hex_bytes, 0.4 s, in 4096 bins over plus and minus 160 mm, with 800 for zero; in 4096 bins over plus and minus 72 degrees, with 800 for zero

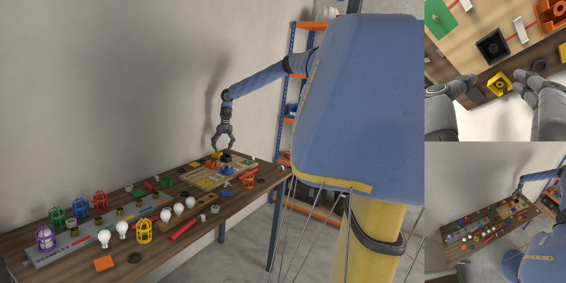R 105 650 1813, -2 100 9, -96 0 -28, 75, tips 0 -50 177, 15 48 178, -15 48 178. Base. Camera 744, 2 32 95, 100 -5 0

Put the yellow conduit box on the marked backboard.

65D83585978A7B6488808800800800800800800800800800800800800
